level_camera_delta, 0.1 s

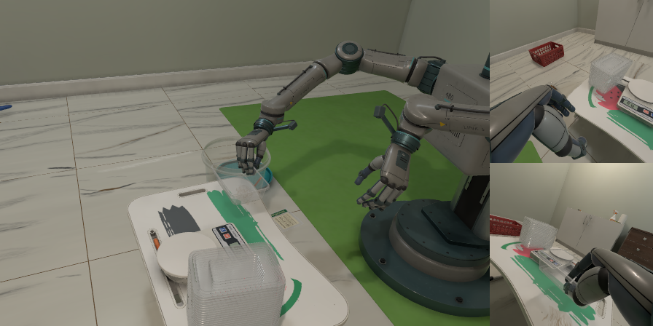R 60 639 994, -2 86 -51, -64 -41 -65, 0, tips 16 45 121, 20 59 122, 4 52 123, -12 51 119, -27 53 107. L 309 529 758, -49 85 21, 6 -20 98, 49, tips 15 -13 122, 21 -77 123, 4 -78 123, -12 -80 120, -27 -86 105. Camera 1002, 3 52 85, 100 -6 0

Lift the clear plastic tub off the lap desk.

R524454497500500499500t500513494i500492498m500493497r500500500l500501500 L462470532489524506492t500495500i500504500m500504500r500506500l500510502
